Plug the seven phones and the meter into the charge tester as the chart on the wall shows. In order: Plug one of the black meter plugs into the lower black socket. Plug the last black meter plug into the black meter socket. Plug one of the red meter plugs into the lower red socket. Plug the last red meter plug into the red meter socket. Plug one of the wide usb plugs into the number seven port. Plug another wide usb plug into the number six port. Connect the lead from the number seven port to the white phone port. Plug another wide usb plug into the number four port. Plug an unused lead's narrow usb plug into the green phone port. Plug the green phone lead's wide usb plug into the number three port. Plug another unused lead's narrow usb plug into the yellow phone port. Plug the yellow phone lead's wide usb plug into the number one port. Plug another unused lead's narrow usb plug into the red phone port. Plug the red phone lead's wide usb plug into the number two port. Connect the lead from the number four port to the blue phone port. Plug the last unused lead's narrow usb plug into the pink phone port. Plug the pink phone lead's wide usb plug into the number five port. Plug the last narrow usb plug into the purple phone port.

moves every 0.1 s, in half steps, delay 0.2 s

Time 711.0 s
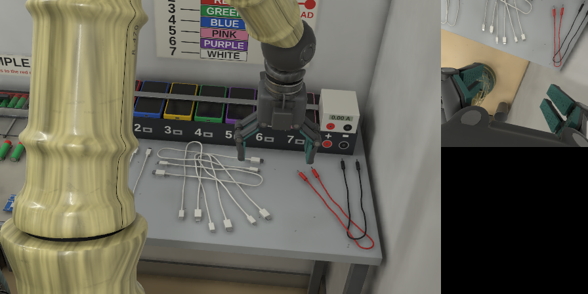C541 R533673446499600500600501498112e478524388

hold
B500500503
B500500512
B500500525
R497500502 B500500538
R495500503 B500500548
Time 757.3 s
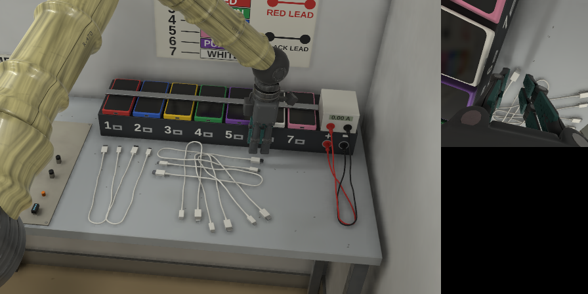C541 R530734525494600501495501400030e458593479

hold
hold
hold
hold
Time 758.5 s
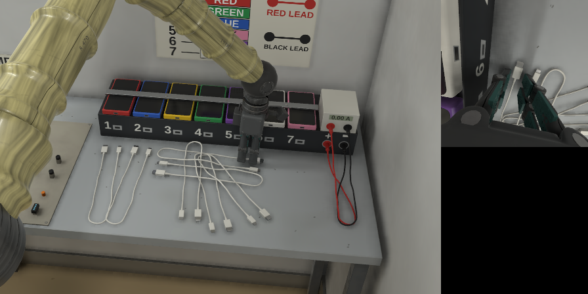C541 R527743526495600501483500401025e459599481

R498504501
hold
R498504501500500500475
hold
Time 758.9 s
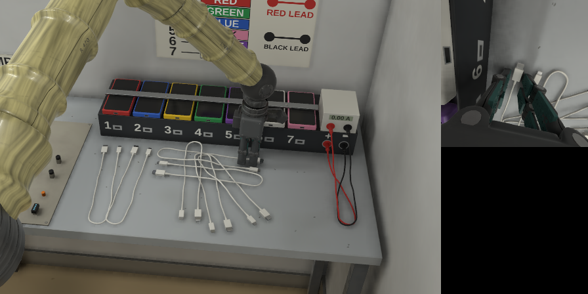C541 R527744526496600501483500401025e458599481

R498504501501500502500
hold
hold
hold
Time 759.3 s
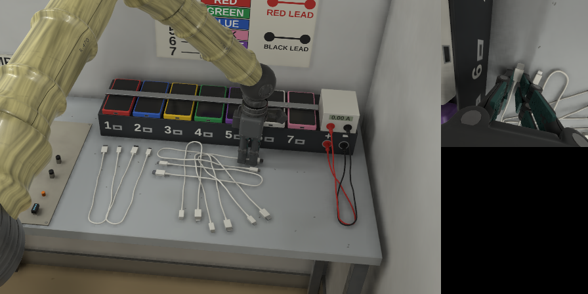C541 R527744526495600501483500402015e458600481

R500494500
R502484499500496500500
R511474495500482500500
R525470494500466500500
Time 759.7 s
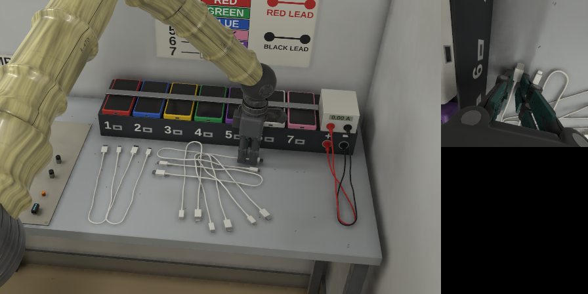C541 R528743526495600501484500401015e458598480

R539476494500446500500e538488485
R551486494500428500500e549496484
R555492494500418500500e563498479
R560492493500416500500
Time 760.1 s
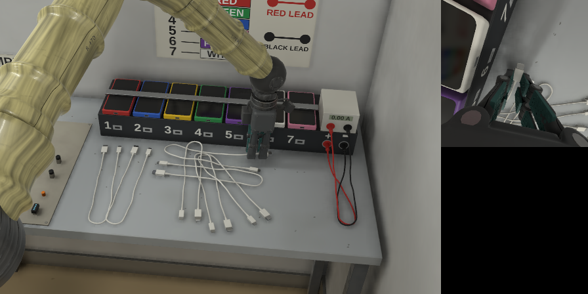C541 R535738524495600500523501403015e466595477

R558494492500414500500
R558494492499414498500
R560494493499414498500
R560494493500416500500e558508473
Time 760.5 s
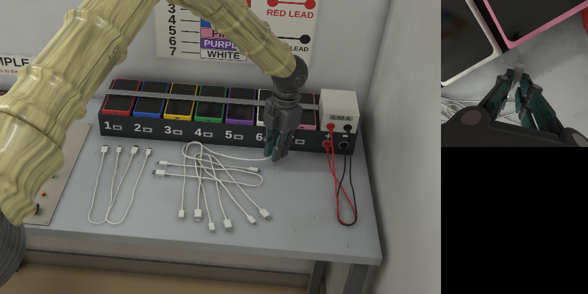C541 R548737523496600497577501436015e481595472

R552498496500428500500
R537500503500444500500
R521502508500466500500
R511502510502484499500
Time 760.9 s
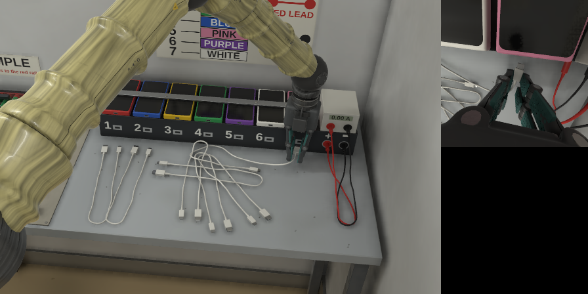C541 R559736522498600495599501485015e492598467

hold
hold
R499500498500500500500
hold
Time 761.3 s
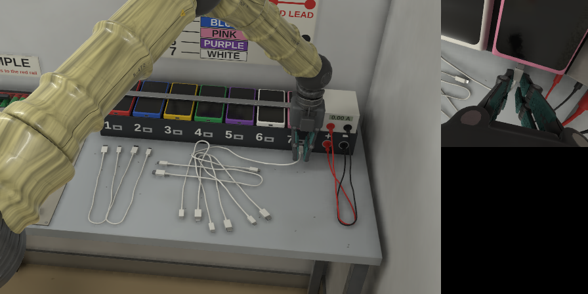C541 R561737524499600496600501492015e494599466

R499500503
R497498507499498498500
R496498509497498499500
R499498510
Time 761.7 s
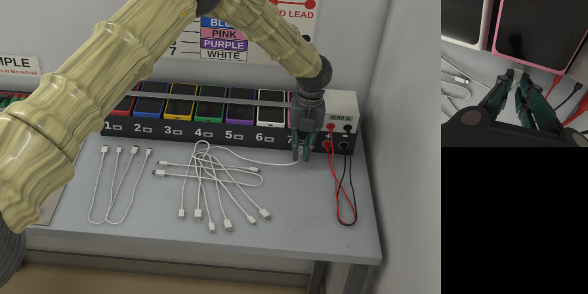C541 R561737524499600496600501492015e493599466

R499498510
R500498512
R499498513
R500500514
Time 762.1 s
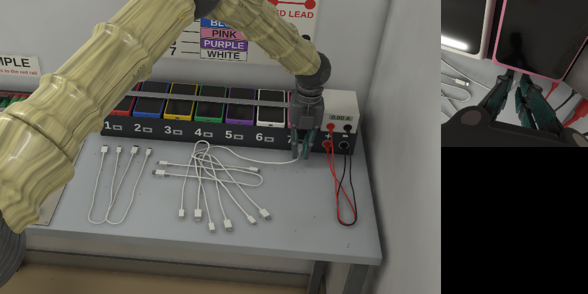C541 R561737526499600495600501493015e493601467

R499500517
R500500519
R498500520
R499502517
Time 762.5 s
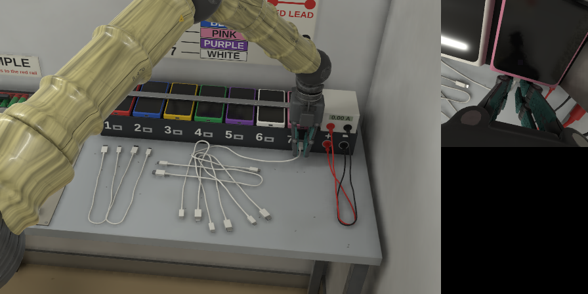C541 R561736528498600494600501493015e493603468

hold
R498502504
R497500499
R497500499
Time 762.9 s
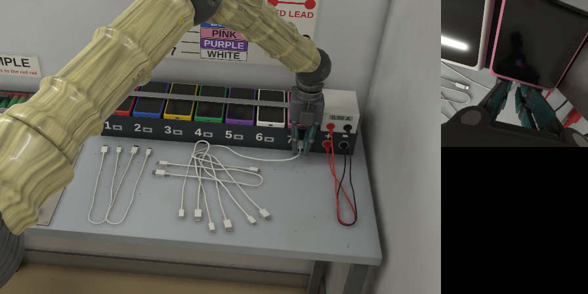C541 R561736529499600494600501492015e493604468

hold
R497500499
hold
R497500499500500500512
hold
R499500498
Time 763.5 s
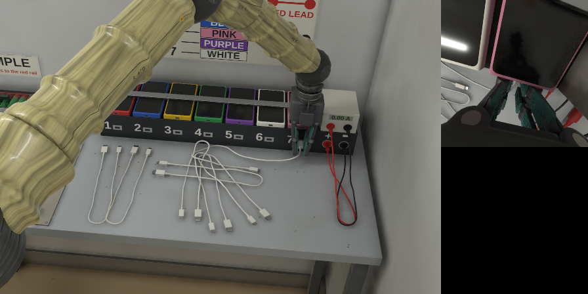C541 R561736529499600495600501492015e493603468

hold
R499498498
R499492498
R498484497500502500500
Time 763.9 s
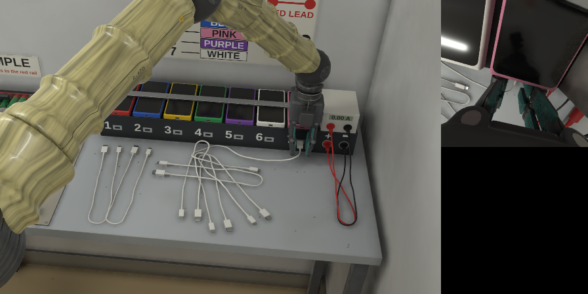C541 R561737528499600495600501492027e493603468

R491476489500510500500
R484472482500522500500
R472478470500542500500
R462488458500558500500e461458506
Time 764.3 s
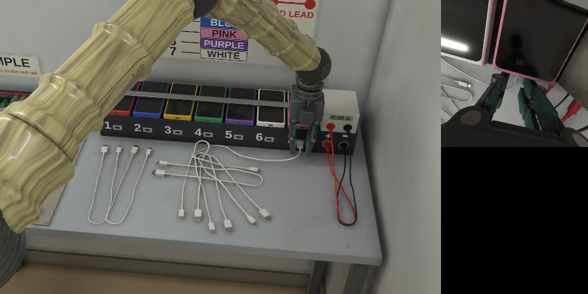C541 R560733527498600495599501487027e491597467

R456496449500570500500e454462510
R451502448500578500500
R450504444500582500500
R451504445500582500503
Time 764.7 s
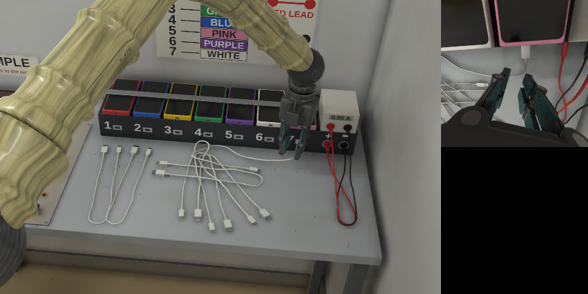C541 R552731517496600496583501444027e482589469

R451504445500582500500
R449506445500580500500e454480510
R450506447498580501500e453482511
R450506444499580503500e456484509
